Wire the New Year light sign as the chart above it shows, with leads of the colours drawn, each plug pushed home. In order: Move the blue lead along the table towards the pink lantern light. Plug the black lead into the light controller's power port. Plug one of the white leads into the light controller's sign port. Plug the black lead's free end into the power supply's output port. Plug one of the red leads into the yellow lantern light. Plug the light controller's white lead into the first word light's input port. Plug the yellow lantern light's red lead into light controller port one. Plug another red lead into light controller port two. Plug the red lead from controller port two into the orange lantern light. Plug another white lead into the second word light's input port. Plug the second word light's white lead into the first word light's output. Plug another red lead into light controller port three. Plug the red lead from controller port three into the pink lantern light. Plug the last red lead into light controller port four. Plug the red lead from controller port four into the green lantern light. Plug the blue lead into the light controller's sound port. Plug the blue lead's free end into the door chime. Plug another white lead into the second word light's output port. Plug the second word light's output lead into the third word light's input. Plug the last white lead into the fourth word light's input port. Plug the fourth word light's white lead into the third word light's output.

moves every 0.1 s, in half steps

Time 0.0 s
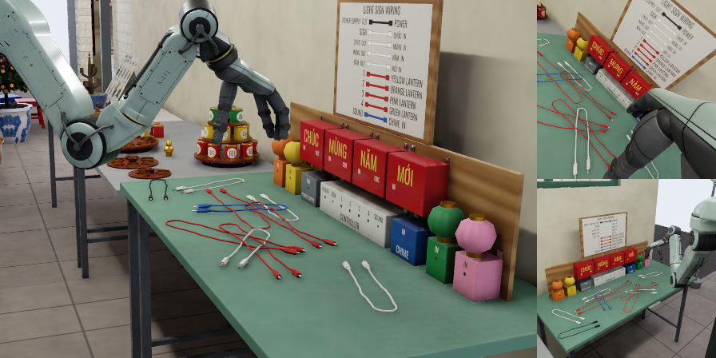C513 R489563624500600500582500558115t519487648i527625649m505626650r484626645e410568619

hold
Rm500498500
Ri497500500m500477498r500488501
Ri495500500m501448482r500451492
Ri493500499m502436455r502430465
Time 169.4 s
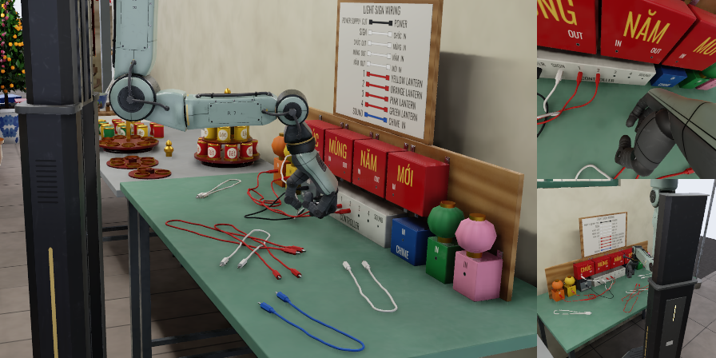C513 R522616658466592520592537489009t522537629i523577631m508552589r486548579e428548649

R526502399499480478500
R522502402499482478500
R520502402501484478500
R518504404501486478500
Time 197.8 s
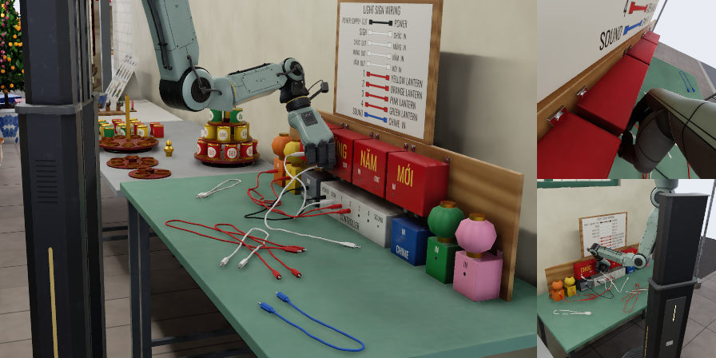C513 R536601717515596524537517409000t521545629i525566631m508554575r486551568e454545667

hold
R513498506
hold
R513498508
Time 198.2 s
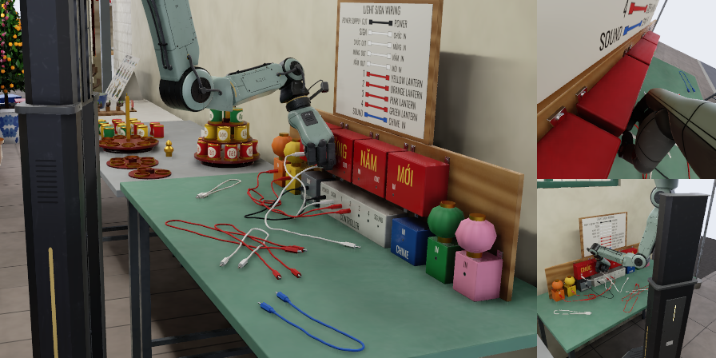C513 R536601717515596524537517409000t521545629i525566631m508554575r486551568e454545667

hold
hold
R509500505
R502500502
R496500499
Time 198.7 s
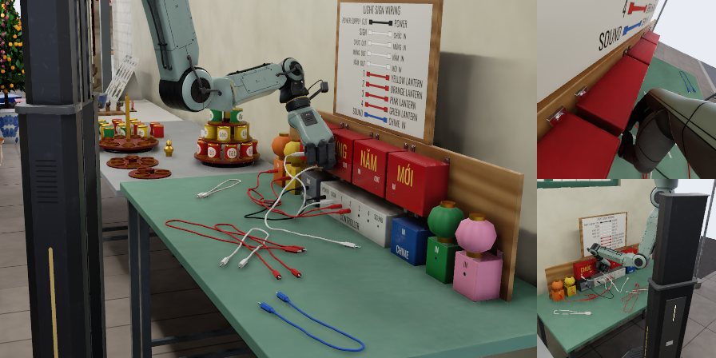C513 R536601717515596524538517409000t521545629i525566632m508554575r486551568e453545667

R491502495
Rt503519489i504481487r500500499
Rt503520488i504480486
Rt503521487i505480486
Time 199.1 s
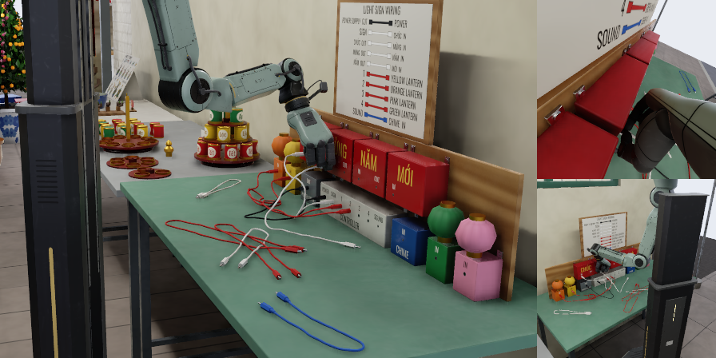C513 R536602717515596525538517409000t522544629i525566631m508554575r486551567e453546666

hold
Rt502516491i503484490
Rt501506497i502494497
R495502497t501500500i501500500
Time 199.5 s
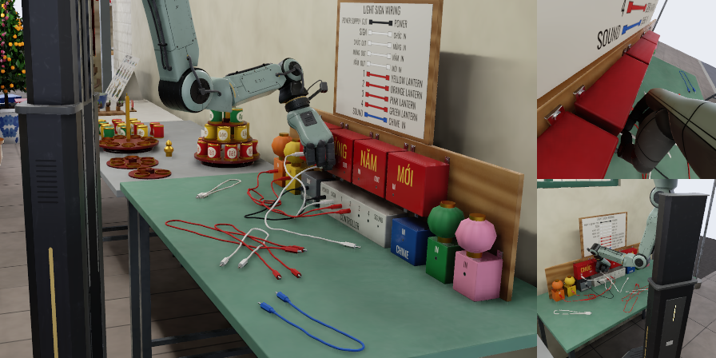C513 R536602717515596524538517409000t522544629i525566632m508554575r486551567e453546666

Rt500499500i500501500
Rt500499500
Rt500499500i500501500
R498500500t500497500i500503500
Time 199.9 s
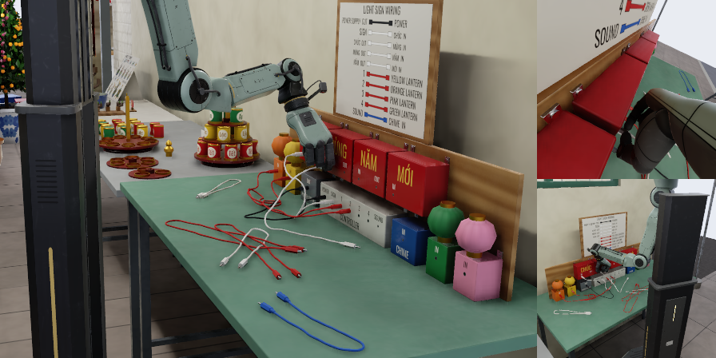C513 R535602716515596524538517409000t523543629i525568632m508554575r486551567e453546666

R487492496t499492500i499509499m500499504r500499504
R474482490t499491500i498510499m500498508r500498506
R465474485t500495500i499506499m500498509r500499506
R461472483t500500499m500499508r500499507
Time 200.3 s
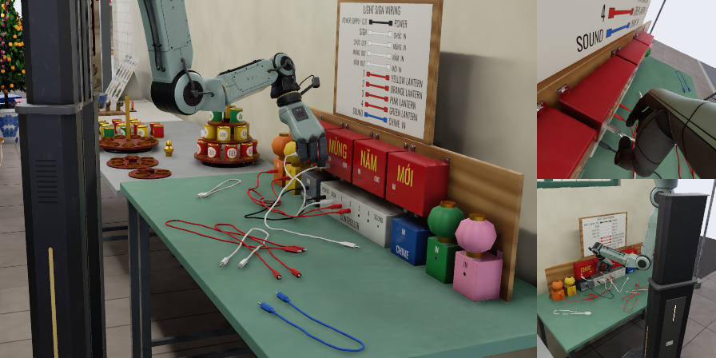C513 R529597714515596524538517409011t522535629i524577630m508552584r487550573e449547663

R465476485t500502500i500499500m499500506r500499506
R474484490r500499505
R487492496
Rm500500501
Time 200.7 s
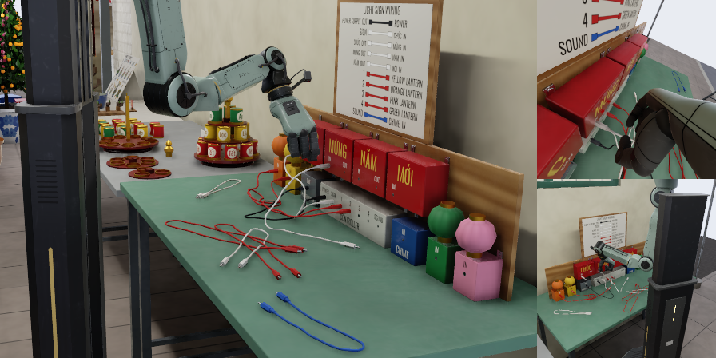C513 R525594712515596524538517409009t522536629i524576631m508552589r487549579e446547660

R500500500r500500501
hold
hold
R503500479500504500500
R506502455500510498500
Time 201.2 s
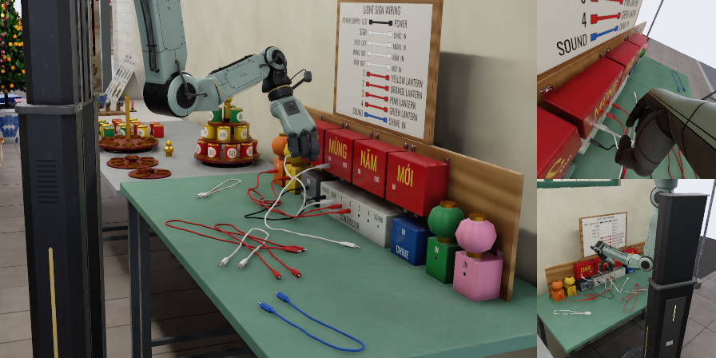C513 R525594710515596524537517409009t522537629i524576631m508552589r487549580e445548659

R506504432501518496500
R510508418501524494500
R513514411501528492500
R516520415499530490500
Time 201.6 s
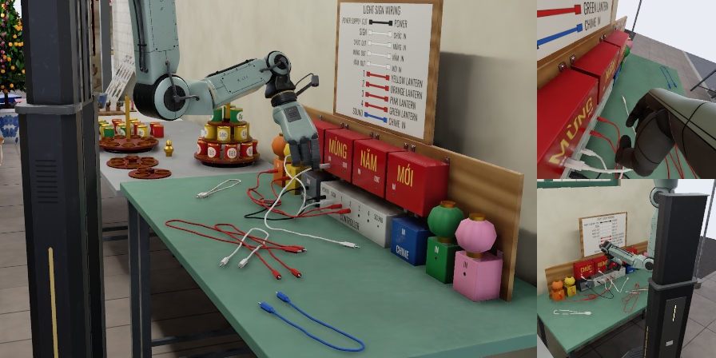C513 R528596694523595522522517404009t522537629i524576631m508552589r487549580e440548652

R518528418499532490500
R520534426499534490500
R520540428497534490500
R524544432497534490500
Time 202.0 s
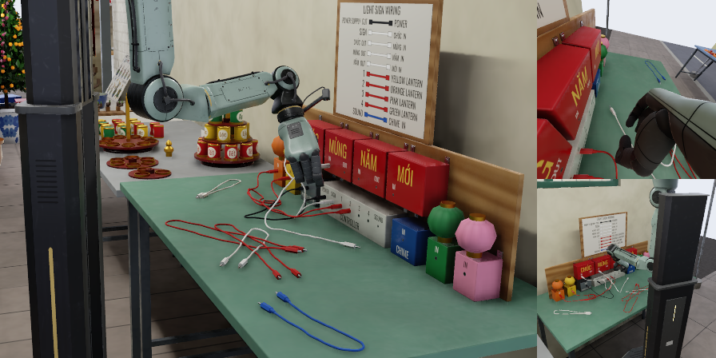C513 R532603676534593515498516401009t522537629i524576631m508552589r487549580e438548650

R527550433497534490500
R531556437495532491500
R532562445495526491500
R534562453497522492500
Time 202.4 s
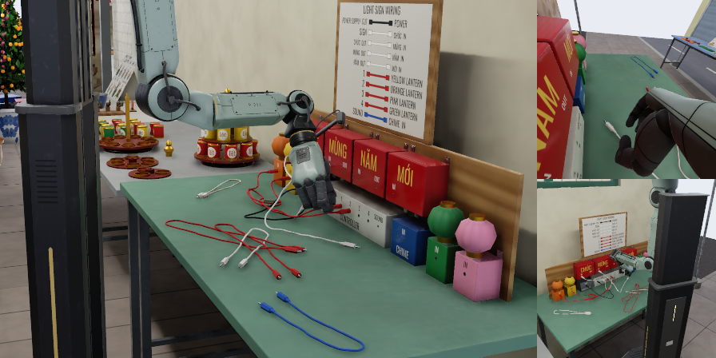C513 R539615662542591504477515404009t522537629i524576631m508552589r487549580e443548652

R527550466497514496500
R521534481498508498500
R509518493
R504504499
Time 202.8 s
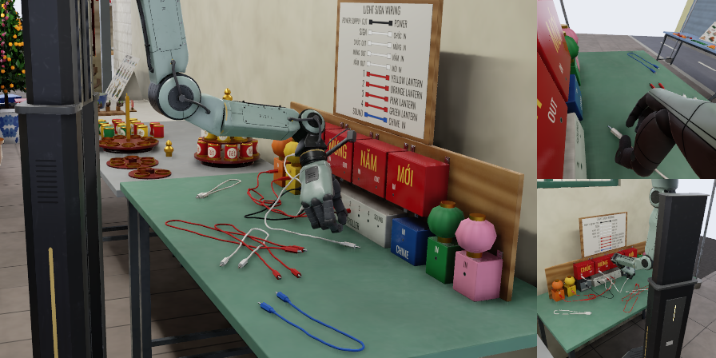C513 R544624656544590499470514406009t522537629i524576631m508552589r487549580e448548654

hold
hold
hold
R507514493500498500500
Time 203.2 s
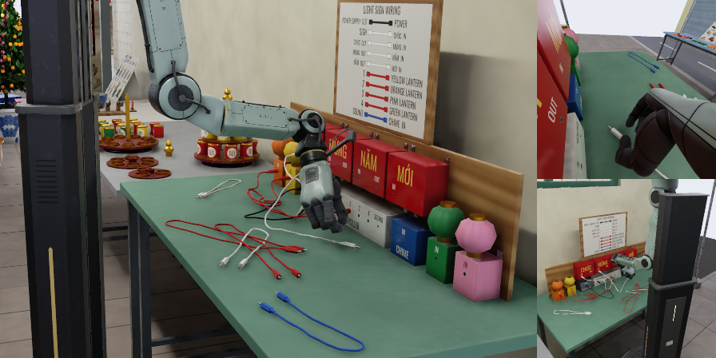C513 R544624656544590499470514406009t522537629i524576631m508552589r487549580e448548654

R514530488500496500500
R517536489500496500500
R513534492500496500500
R505528495
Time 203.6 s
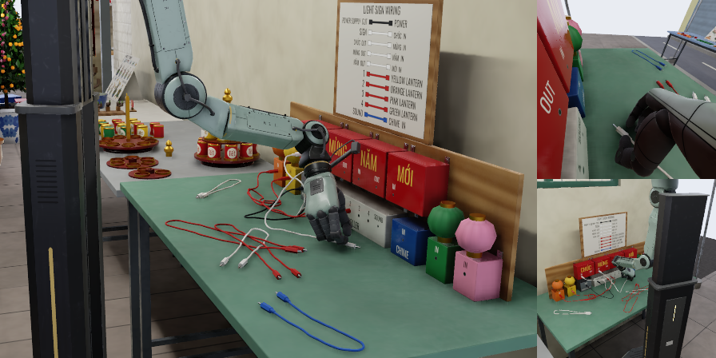C513 R547631654544590501473514405009t522537629i524576631m508552589r487549580e452547655

R500522498
R500512500
hold
hold
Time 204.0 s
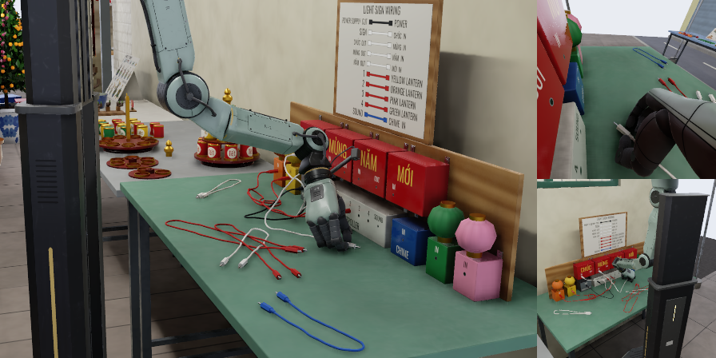C513 R547634654544590500473514405008t522537629i524576630m508552589r487549580e453547655

Rt500501500i500499501
R500504500t500504500i500496501
hold
Ri500496501
Rt500502500i500495501
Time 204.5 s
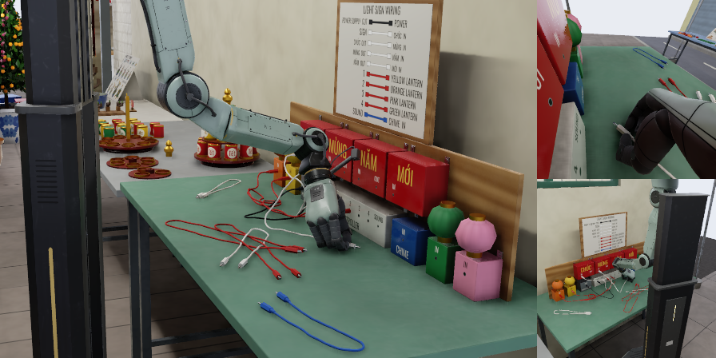C513 R547634654544590500473514405002t522540629i524571630m508552589r487549580e453547655

Rt500502499i500495500
Rt500503500i501495500
Rt500504500i501495500
Rt501503498i501497498r500500499
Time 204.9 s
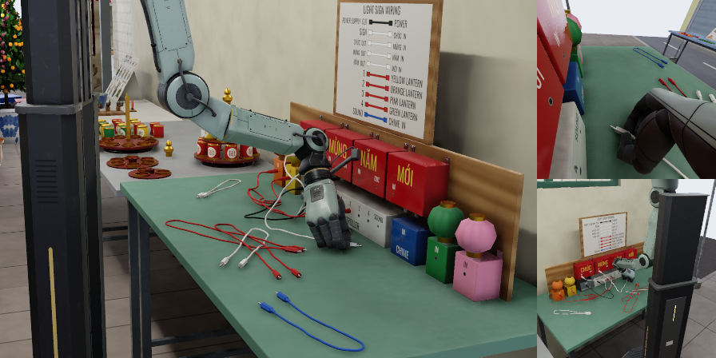C513 R547634654544590501473514405000t522542629i525566631m508552589r487549580e453547655

Rt502511494i502490494m500500497r500500497
Rt503518489i503484489m500500496r500500496
Rt502516491i502486491
Rm500500496r500500497
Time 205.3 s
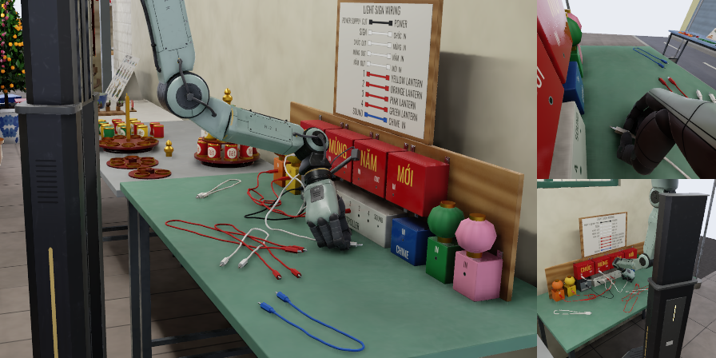C513 R547634654544590501473514405000t522542629i527566630m508552585r487549576e453547655

Rt503518490i502484490m500500496r500500497
Rt503520488i501482488r500500497
Rm500500496r500501497
Rr500501497
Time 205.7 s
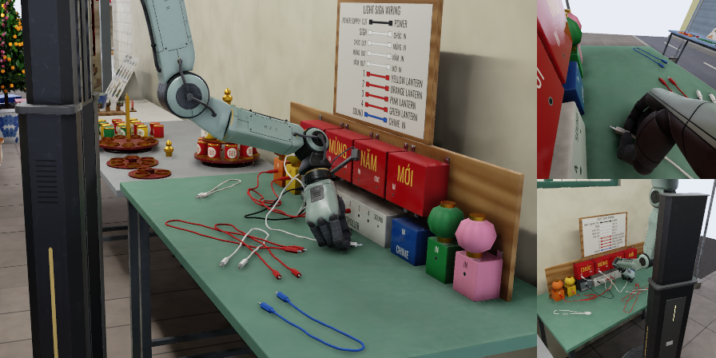C513 R547634654544590501473514405000t522542629i526566630m508552580r487549572e453547655

R498498500t504520488m500500496r500501497
R488480504500496500500
R477460505500494500500t503517490i502486491m500501497r500501497
R463446511500492502500t503513493i502490494r500501497
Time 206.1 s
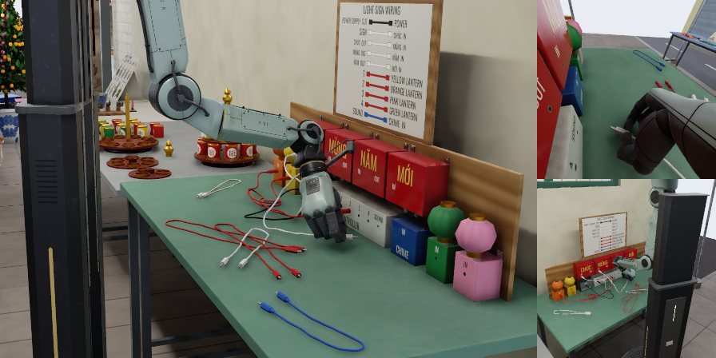C513 R543628655543590502476514404000t522542629i526566630m508553576r487550568e448548654

R458438518503488504500t503514492i502488493m500502498r500501498
R457438526503484504500t503516490i501486491r500501499
R458442532501484504500t503517490i498484490
R459446536501484506500t504519488i497483488
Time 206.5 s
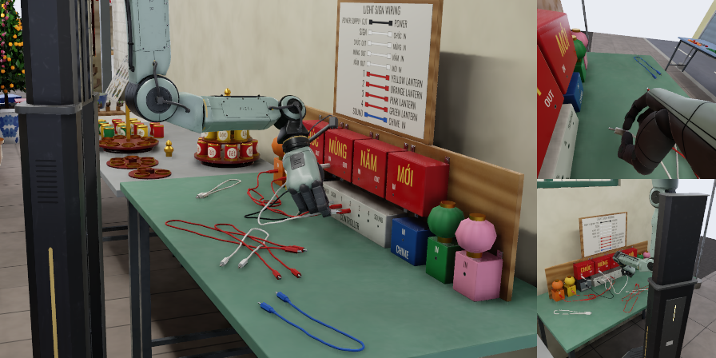C513 R534615661540591508486514402000t521544628i527567631m508554575r487552567e437548649

R462448542503482506500t505519489i501481487m500500501
R462450546503480506500
R463452552501480506500t507519489
R466458558501480506500
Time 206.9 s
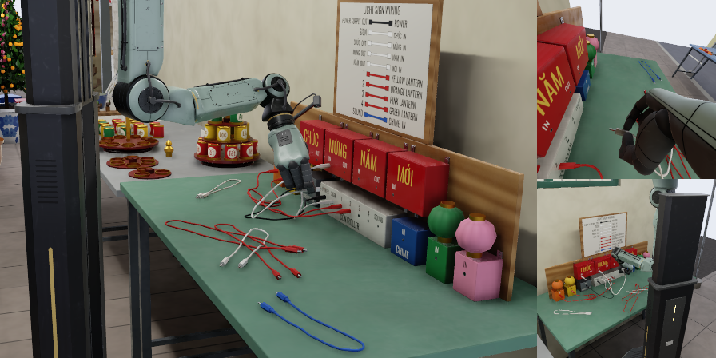C513 R525604672535593514500515401000t520543628i526567631m508554576r487552567e431548645

R469464563501478506500
R474468569501478508500
R476474572503480508500
R478478574503480508500
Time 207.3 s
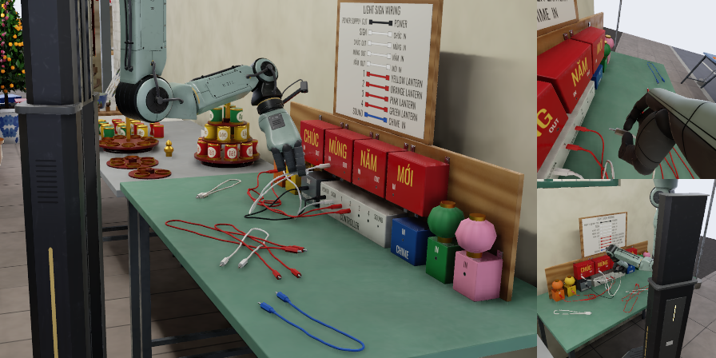C513 R519598687528594519514516402000t520543628i526567631m508554576r487552567e433548646

R480478574501480506500
R483480577501480506500
R485484579501480508500
R490490580501482506500
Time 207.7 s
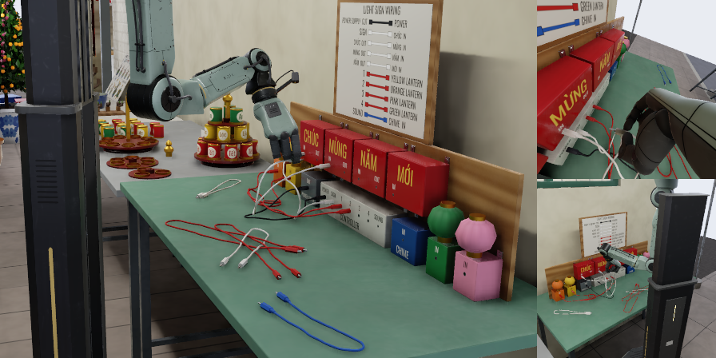C513 R515594704521595522527516405000t520543628i526567631m508554576r487552567e438548651

R493496580501484506500
R497502579501486506500
R505508578501488504500
R517518574500490502500
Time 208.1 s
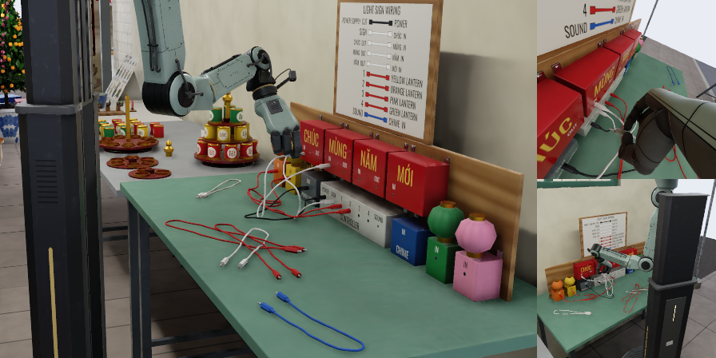C513 R515595721516596524536517408000t520543628i526567631m508554576r487552567e444547661

R526528565500494502500
R529530546
R527528530
R516516512t508519489
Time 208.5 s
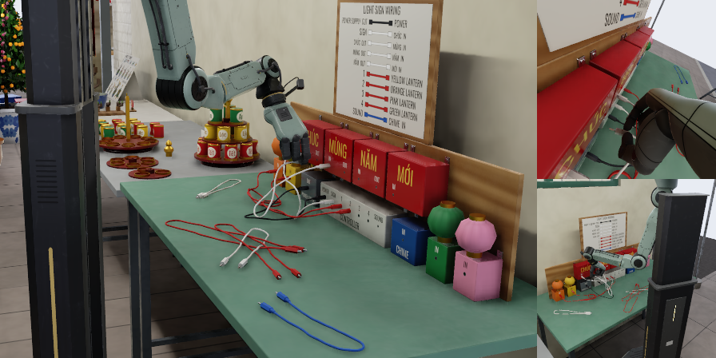C513 R521602731515596524537517409000t520543628i526567631m508554576r487552567e451545671

R504504501
Rt508517490i503482487
Rt506513493i502486490m500500499r500501499
Rt504509495i501490493m500500498
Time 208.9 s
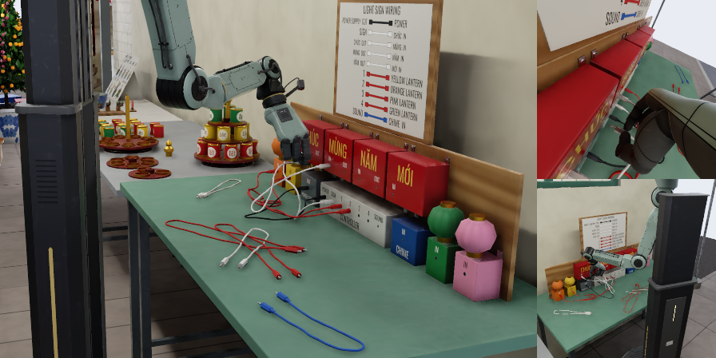C513 R521602731515596524537517409000t525542629i526566631m508554575r486552566e451545671

Rt502508496i501492495
Rm501500500r500500501
hold
Rt501511495i502491495m500500501
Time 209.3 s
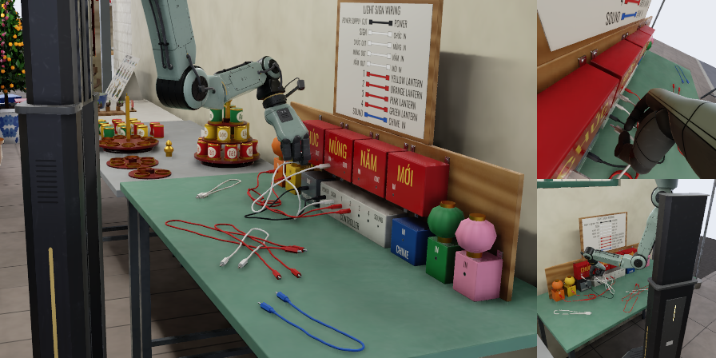C513 R521602731515596524537517409000t526542629i525566630m509554575r486552567e451545671

hold
hold
hold
hold
